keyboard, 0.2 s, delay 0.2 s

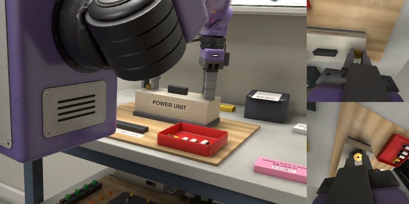R 159 190 940, 0 100 0, 3 0 -100, 25. L -1 190 1034, 0 100 0, -80 0 60, 25. Base. Camera 288, 1 23 97, 100 -5 0

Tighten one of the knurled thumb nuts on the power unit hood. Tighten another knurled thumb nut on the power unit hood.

R> z69 L> z69
